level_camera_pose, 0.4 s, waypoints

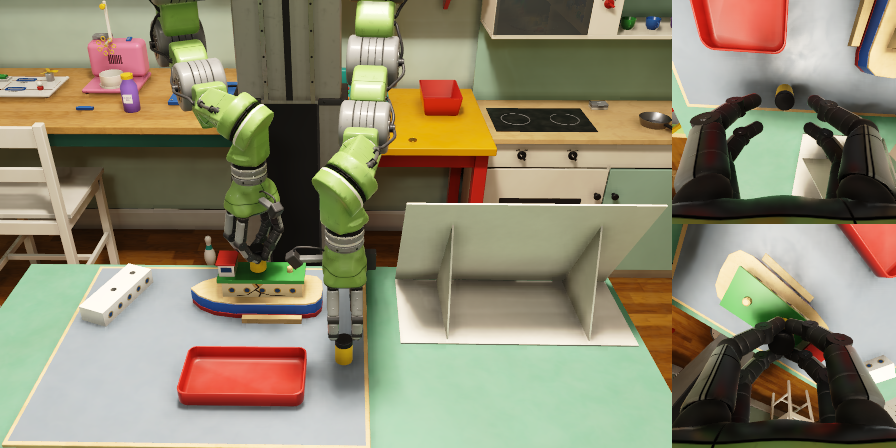R -149 676 1007, 0 100 0, -78 0 -63, 0, tips 21 -6 145, 18 8 145, -18 6 145, -18 -9 145. L 11 708 854, 0 100 0, -1 0 100, 51, tips 19 33 147, 18 -33 147, -18 -34 146, -18 33 147. Base. Camera 1585, 0 52 85, 100 0 0
R463669502500600500422500437000t500500500i500500500m500500500r500500500 L503677463500600500499500600051t500500500i500500500m500500500r500500500 B500500500

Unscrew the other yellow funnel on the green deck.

R463668502500600500403500477023t497485502i500510501m500512502r500489501 L503677463500600500498500600051r500501500
